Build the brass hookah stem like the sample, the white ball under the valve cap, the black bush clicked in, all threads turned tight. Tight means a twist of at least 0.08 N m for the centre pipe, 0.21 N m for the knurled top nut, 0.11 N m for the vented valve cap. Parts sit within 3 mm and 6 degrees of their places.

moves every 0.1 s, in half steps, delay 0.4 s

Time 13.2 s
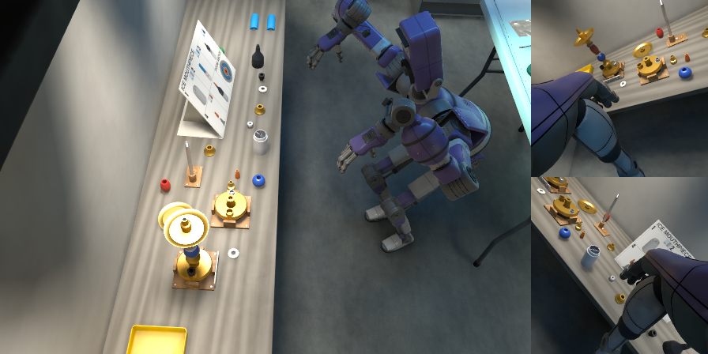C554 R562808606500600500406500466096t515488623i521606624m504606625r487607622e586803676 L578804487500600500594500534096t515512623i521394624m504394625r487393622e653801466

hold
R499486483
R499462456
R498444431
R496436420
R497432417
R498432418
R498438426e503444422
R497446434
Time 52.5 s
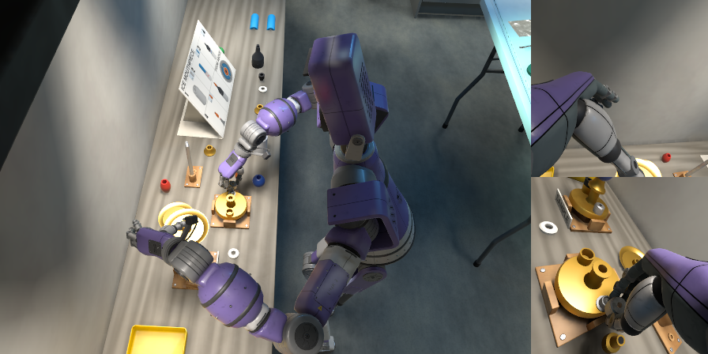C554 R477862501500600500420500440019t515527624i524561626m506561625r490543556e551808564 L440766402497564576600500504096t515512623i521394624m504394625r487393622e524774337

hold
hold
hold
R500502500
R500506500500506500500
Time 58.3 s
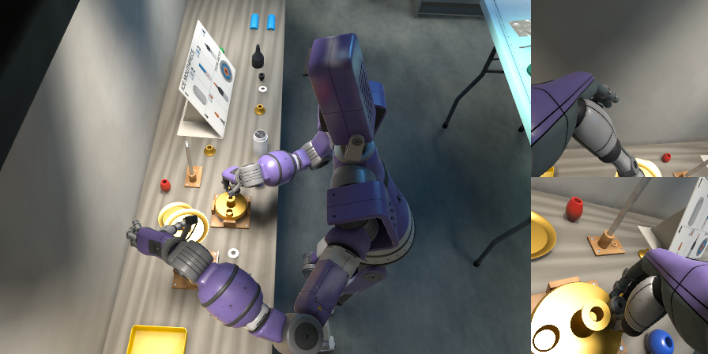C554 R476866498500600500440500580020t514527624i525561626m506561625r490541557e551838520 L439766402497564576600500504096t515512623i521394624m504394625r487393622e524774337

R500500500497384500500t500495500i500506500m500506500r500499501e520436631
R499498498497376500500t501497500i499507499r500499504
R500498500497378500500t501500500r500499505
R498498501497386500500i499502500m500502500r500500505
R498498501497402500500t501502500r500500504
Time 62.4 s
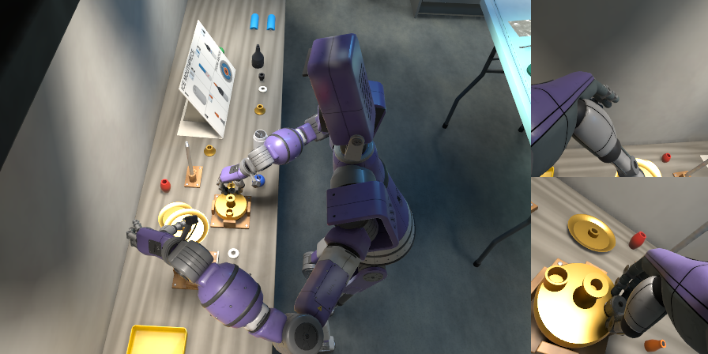C554 R476867498501600501400501504031t514523624i524569625m506569625r490541559e555826548 L440766402497564577600500504096t515512623i521394624m504394625r487393622e524774337

Rr500500501
R500500500500500500500
Rt500502500i500497500m500497500
R498500501t500505500i500495500m500495500
Ri500495500m500495500
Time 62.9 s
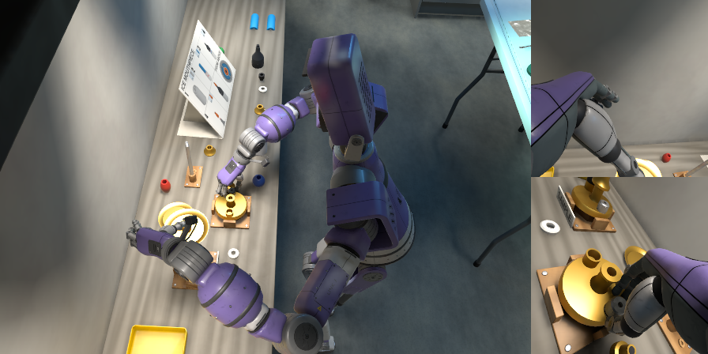C554 R476866498500600500420500440032t515524624i524570625m506570626r490540565e550811562 L439766402497564576600500504096t515512623i521394624m504394625r487393622e524774337

Rt500504500i500495500m500494500
Rt500499500i500495500m500494500
Ri500494500m500494500
R500500500500506500500t500502499i500498499m500499499
R503502500502536499500t500510498i499497499m500498498r500500499
R503502500502574499500t501515496i499496498m500496497r500500497
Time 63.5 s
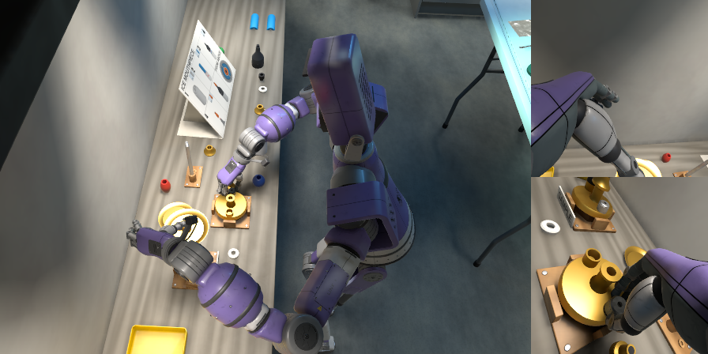C554 R476866498500600500420500440023t515526625i524565626m506565626r490540566e550811562 L440766402497564577600500504096t515512623i521394624m504394625r487393622e524774337

R503500500500606500500t502516496i499493498m499493497
R500500500501618502500r500500497
R500500500501624502500i499492498r500500497
R500500500501626502500
R500500500502614499500r500500497e472556375
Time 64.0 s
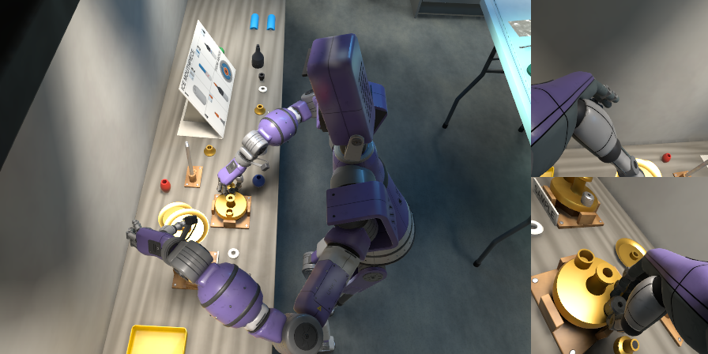C554 R476866498501600500408501461021t514528624i524563626m507563625r490540565e553816559 L439766402497564576600500504096t515512623i521394624m504394625r487393622e524774337

R502500499502598499500
R502500499502562499500r500501497
R502500499502524499500
hold
Rr500501498
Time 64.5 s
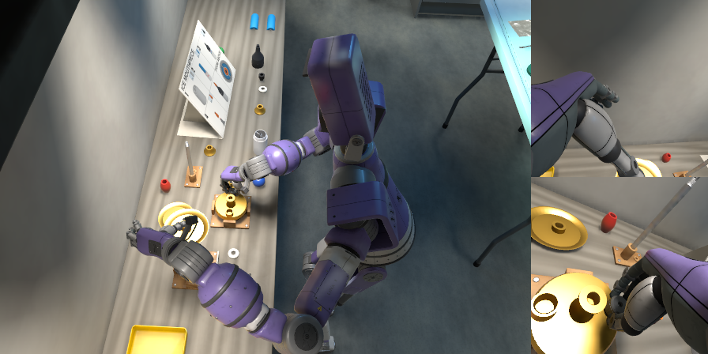C554 R476866498500600499420501560019t515528624i524562626m506562625r490540561e554836530 L440766402497564576600500504096t515512623i521394624m504394625r487393622e524774337

Rt501510497i498494498m500495498r500501499
Rt500504499i499498499m500498499r499500500
R500500500500494500500t500499500i500501500m500501500r500499501
R500500500500462500500t500499500m500501500
R498500501500424500500t500498500i500502500m500502500e523474586
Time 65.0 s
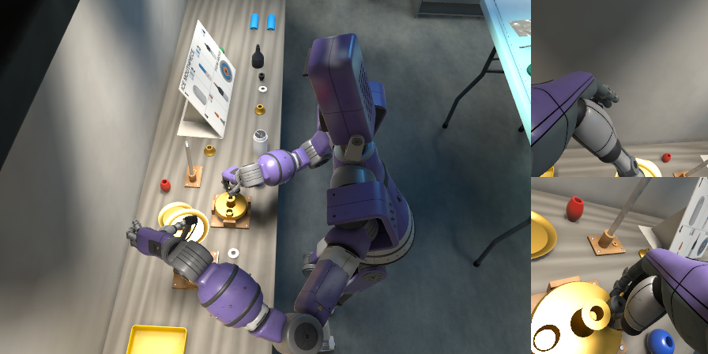C554 R476866498500600499439501580019t515528624i524563626m506562625r490542557e550838521 L439766402497564576600500504096t515512623i521394624m504394625r487393622e524774337

R498500501500396500500t500498500i500502500m500502500
R500500500498384501500t500496500i500504500m500504500
R499500498497378500500t500496500e509416629
R499498498497378500500t500498500i500504500m500504500r500500503
R498498501497384500500t500501500r500499505
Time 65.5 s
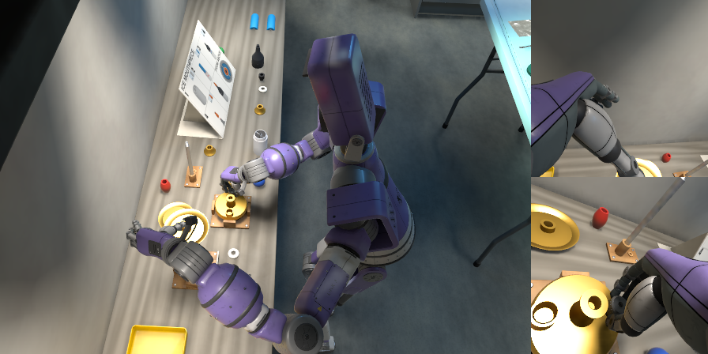C554 R476866498501600500415501553024t515526624i524565626m506564625r490541558e553836530 L439766402497564577600500504096t515512623i521394624m504394625r487393622e524774337

R500498500496402501500r500499506
R498496501497438502500m501501500r500500505
hold
Rr500500502
hold
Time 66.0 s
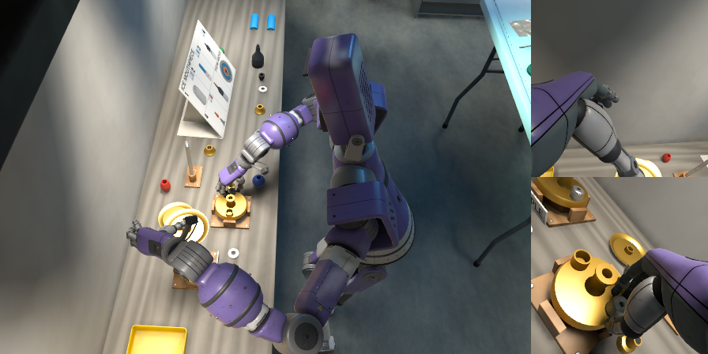C554 R476867498501600501411501455032t515523624i524570626m506569625r490540561e553816558 L439766402497564577600500504096t515512623i521394624m504394625r487393622e524774337

R498500501t500502500i500496500m500497500r500500501
Rt500504500i500494500m500495500
Ri500493499m500495500
Rt500504500i499493499m500495500
Rt500499500i500494500m500495500
Ri499500500m500495500
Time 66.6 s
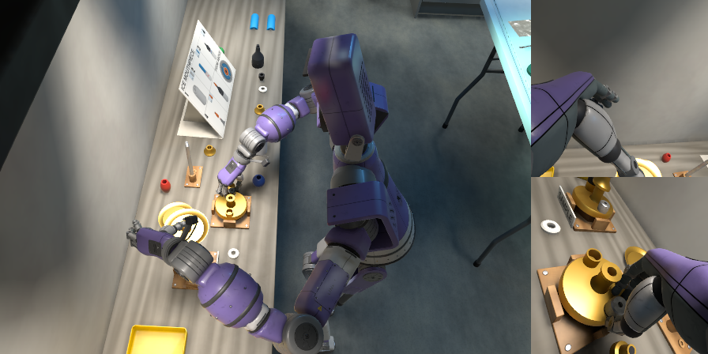C554 R476866498500600500420500440030t515524624i524569626m507569625r490540566e550810562 L439766402497564577600500504096t515512623i521394624m504394625r487393622e524774337

R500500500500504500500t500501500i500499500m500499500
R500502500500536497500t500508499i499497499m500498499r500500499
R501502502502574499500t501513497i499494498m499497498r500500497
R503500500500606500500m499496498
R500500500501620502500t503513497i499493498m499495498r500500497
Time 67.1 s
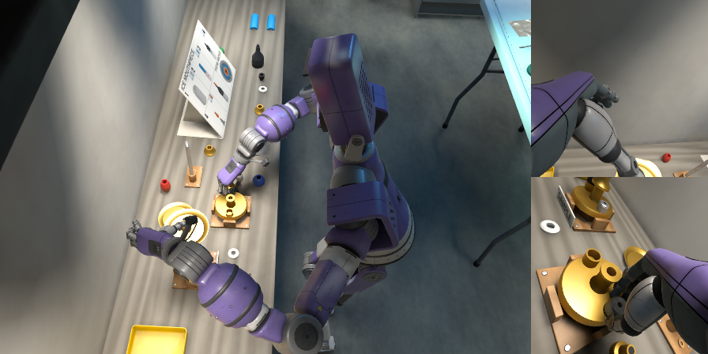C554 R476866498500600500420500440023t515525624i524563626m507562626r490540566e550810562 L439766402497564577600500504096t515512623i521394624m504394625r487393622e524774337

R500500500501624502500t503513497i499492498m500494498r500500497
R500500500501626502500t503514497m500494498e486580367
R502500499502616499500r500500497
R500500497502600499500m500495498r500501497
R500500497503562500500t504514496
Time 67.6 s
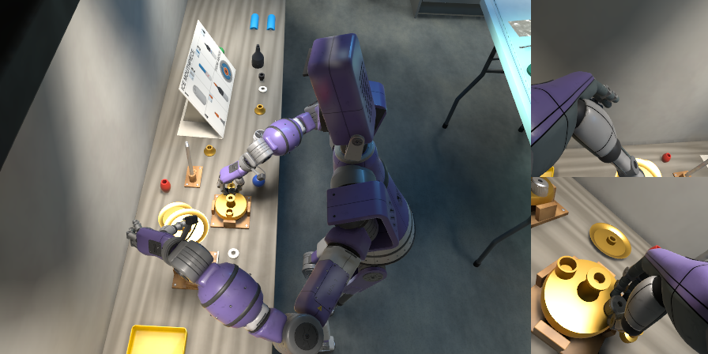C554 R476867498501600499400501500020t514528624i524563625m506562625r490540563e555824550 L440766402497564576600500504096t515512623i521394624m504394625r487393622e524774337

R500500497503524500500i498492497r500501497
hold
hold
Rt503510498i499493498m500496498r500501499
R499500498500494500500t501503499i500498499m500499499r500500501
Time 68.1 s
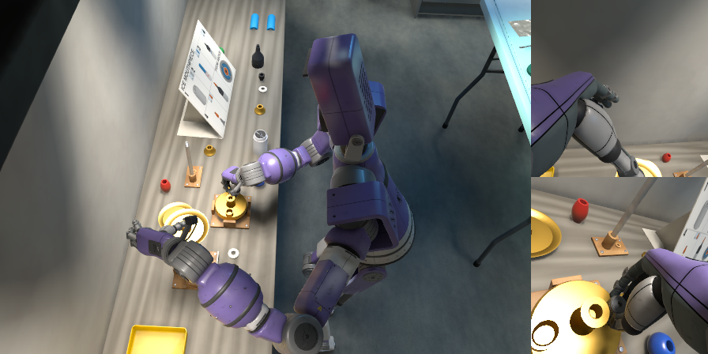C554 R476866498500600499438501578019t513528624i524563626m506562625r490541558e551838523 L439766402497564576600500504096t515512623i521394624m504394625r487393622e524774337

R497500500500462500500t500499500i500501500m500501500e511488547
R497500500500424500500t500499500i500501500m500501500
R498500501500394500500t500498500i500502500m500502500
R500500500499382498500t500498500i500503500m500502500e523434631
R500500500497378500500t500496500i500506500m500506500r500500501
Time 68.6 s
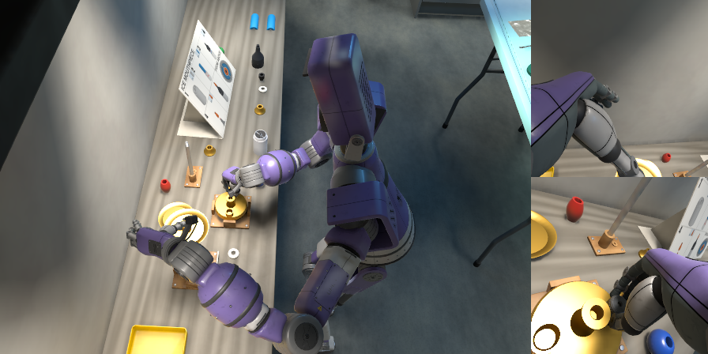C554 R476866498500600500439500579020t514528624i524563625m506562625r490542556e551838522 L439766402497564577600500504096t515512623i521394624m504394625r487393622e524774337

R500498500497378500500r500499504
R500498500497388500500t501499500r500499506
R500498500497402500500r500499506
R498498501497440500500i499500500r500499504
Rr500500503
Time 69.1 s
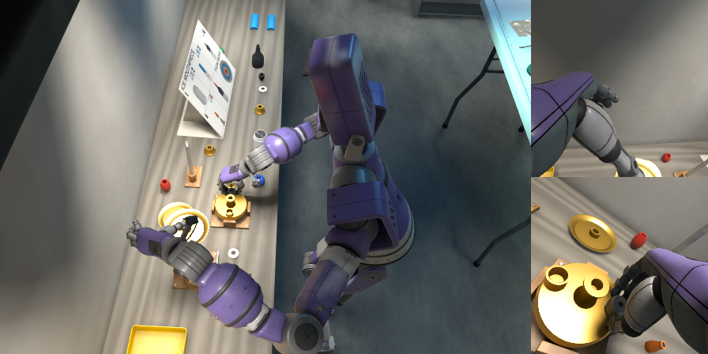C554 R476867498501600501400501502027t514525624i524567625m506566625r490542558e555825549 L440766402497564577600500504096t515512623i521394624m504394625r487393622e524774337

R500500500498496501500
hold
hold
R498500501t500502500i500497500m501497500
Rt500504500i500495500m501495500
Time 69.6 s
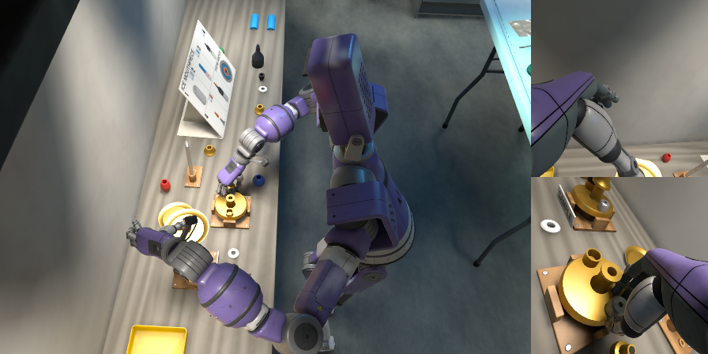C554 R476866498501600500420501440032t515523624i524570625m506570625r490540565e549810562 L439766402497564576600500504096t515512623i521394624m504394625r487393622e524774337

Rt500504500i500495500m500495500
Rt500504500i500495500m500495500
Rt500499500i500495500m500495500
R500500500500506500500i500495500m500497500
R502500499500536497500t500504499i500498499m500498499
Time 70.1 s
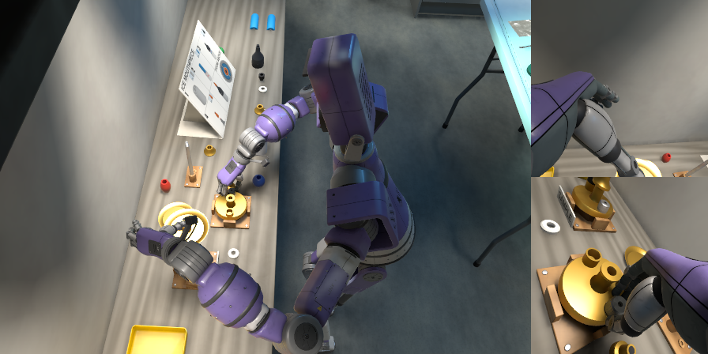C554 R476866498500600500420500440026t515526624i523567625m507566625r490541566e550810563 L439766402497564577600500504096t515512623i521394624m504394625r487393622e524774337

R503502500500574497500t501511498i500497499m500497498r500500498
R503502500500604500500t501515497i499494498m499494497r500500497
R501500502501620502500i499493498m499493497
R500500503503624500500t502513497i499492498m499491497r500500497
R500500503503626500500r500500497e486580370
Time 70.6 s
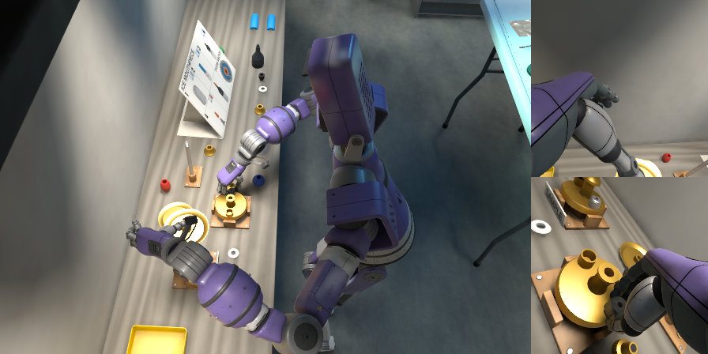C554 R476866498501600500412501453022t515527624i524563626m507563626r490541566e551812561 L439766402497564577600500504096t515512623i521394624m504394625r487393622e524774337

R501500502503616500500
R502500499503598500500t501514496m500493497r500500497
R502500499502564499500
R502500499
Rr500501498
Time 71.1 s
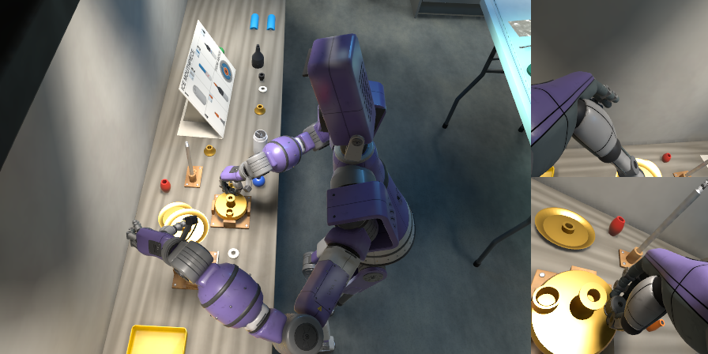C554 R476866498500600499415501552019t515528624i524562625m506562625r490541561e554833537 L439766402497564577600500504096t515512623i521394624m504394625r487393622e524774337

hold
Rt501510497i498494498m500495498
Rt500503499i499498499m500498499r500499501
R500500500500494500500t500499500i500501500m500501500
R500500500500462500500t500499500m500501500e511486547
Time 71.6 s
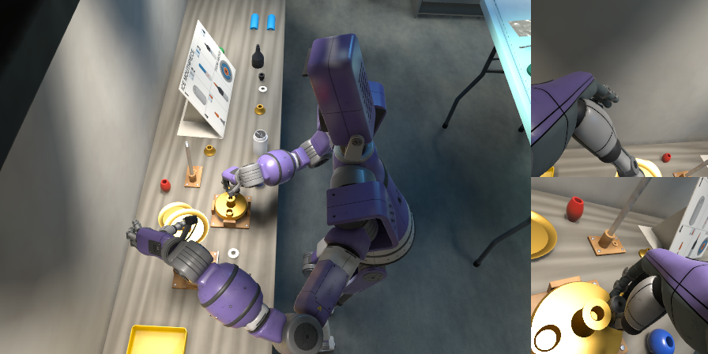C554 R476866498500600499440501580019t515529624i525562626m506562625r490541558e550838522 L439766402497564576600500504096t515512623i521394624m504394625r487393622e524774337

R500500500500424500500t500498500i500502500m500502500
R498500501500396500500t500498500i500502500m500502500
R498502501498384501500t500496500i500507500m500506500r500500501e522434627
R500500500498376501500i500506500m500505500r500500504
R502498499497376500500i500504500r500500505
R500498497497386500500t500501500r500500505
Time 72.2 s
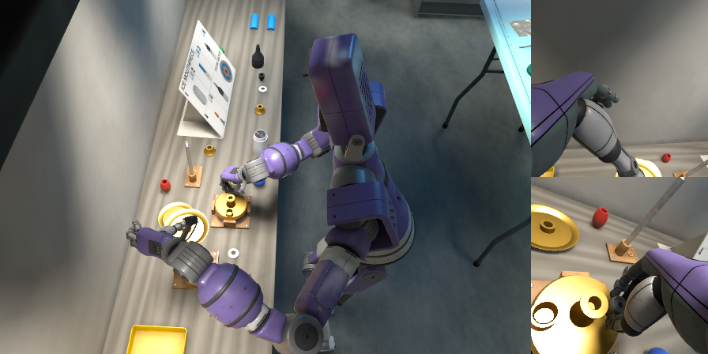C554 R476866498501600500416501554024t515526624i524565626m506565625r490540558e552835531 L439766402497564577600500504096t515512623i521394624m504394625r487393622e524774337

R497496500497402500500t500501500r500500504
R497496502496440501500
R497498502497476500500
Ri499499500
hold
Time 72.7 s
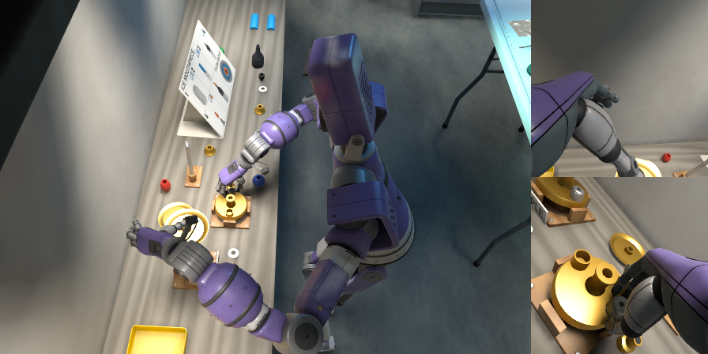C554 R476867498501600501411501455032t515523624i524570626m506570625r490540564e552816559 L440766402497564577600500504096t515512623i521394624m504394625r487393622e524774337

Rt500503500i500496500m501497500
Rt500505500i500494500m501495500
R500500500498498501500i500494500m500495500
Rt500504500i500494500m500495500
R500500500500500500500t500499500i500494500m500495500
Ri500499500m500495500
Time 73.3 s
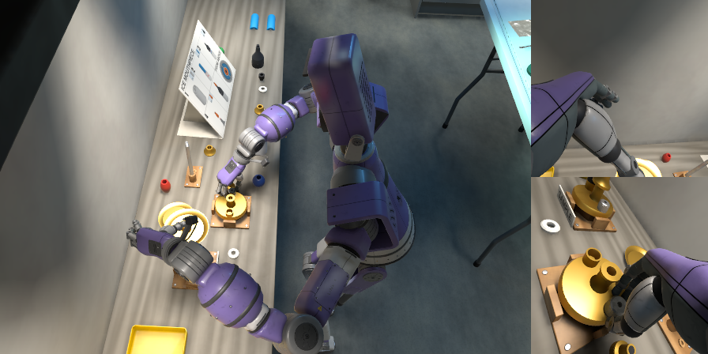C554 R476866498501600500420501440031t515524624i524569626m506569625r490540566e549810563 L439766402497564577600500504096t515512623i521394624m504394625r487393622e524774337

R500500500500506500500t500502500i500497499m500499500
R502502499502538499500t501509498i499495498m500498498
R503502500502576499500t501514497i499493498m500496498r500500497
R500500500501604502500t502517496i498491498m499493497
R500500500501618502500t503515496r500500497
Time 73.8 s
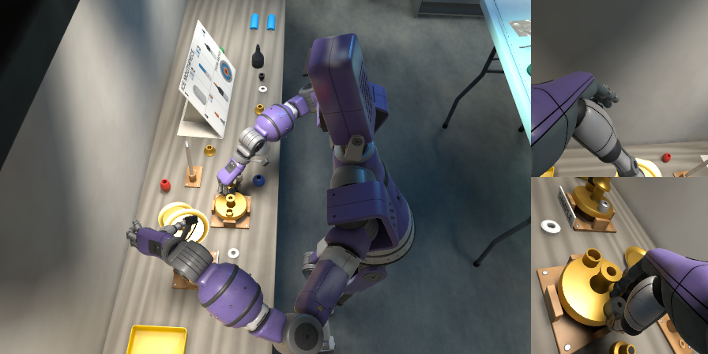C554 R476866498501600500421500439022t515525625i524563626m507562626r490540566e549810563 L439766402497564577600500504096t515512623i521394624m504394625r487393622e524774337

R501500502501624502500r500500497
R501500502501624502500i498492497e485578373
R501500502502616499500r500500497
R502500499502598499500
R502500499502562499500r500501497
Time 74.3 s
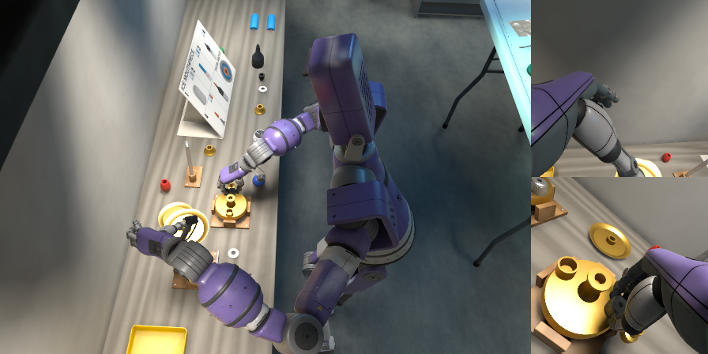C554 R476867498501600499400501501019t514528624i524562626m506562625r490540563e555824550 L440766402497564576600500504096t515512623i521394624m504394625r487393622e524774337

R502500499503526500500
hold
Ri499491497r500501498
Rt502511497i499493498m500495498r500501499
Rt500504499i500498499m500498499r499500500
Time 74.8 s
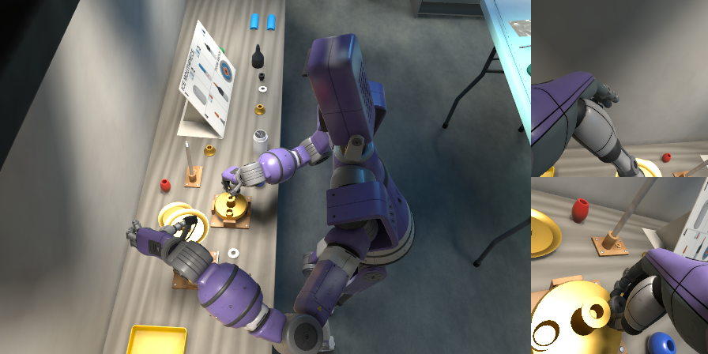C554 R476867498500600499438501578019t514528624i524562626m506562625r490541559e550838523 L439766402497564576600500504096t515512623i521394624m504394625r487393622e524774337

R500500500499494498500t500499500i500501500m500501500r500499501
R500500500499462498500t500499500i500501500
R498500501500424500500t500498500i499502500m500502500e522472587
R498500501500396500500t500498500i499503500m500502500
R498500501498384501500t500495500i499506500m500506500r500500502
R499498498498374501500t500496500i500505500r500499505e509412629
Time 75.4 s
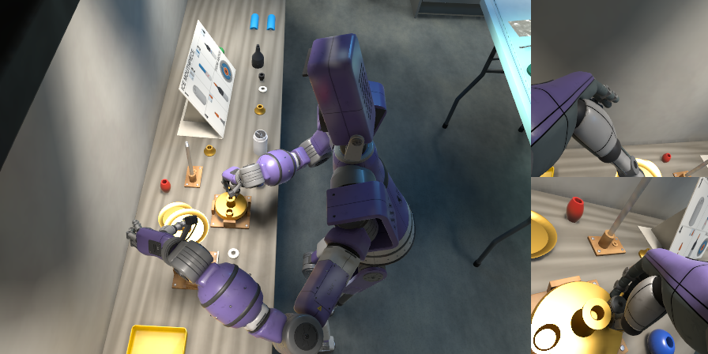C554 R476867498500600500438500579021t515527624i524563626m506563625r490542557e550838523 L439766402497564577600500504096t515512623i521394624m504394625r487393622e524774337

R500498497497374500500t500499500r500499506
R500498500497386500500m501502500r500499506
R498498501497404500500r500500504
R497496502497442500500t500501500
R497498502497476500500
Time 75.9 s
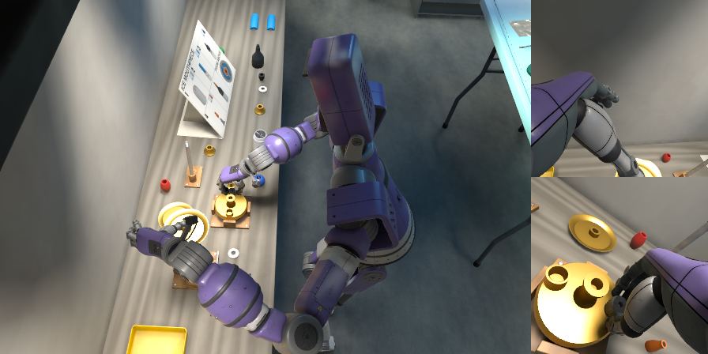C554 R476867498501600501400501502031t515522624i523569626m506568625r490541559e554825550 L440766402497564577600500504096t515512623i521394624m504394625r487393622e524774337

R500500500
hold
Rt500503500i500496500m500497500
Rt500505500i500494500m500495500
Rt500505500i500494500m500495500
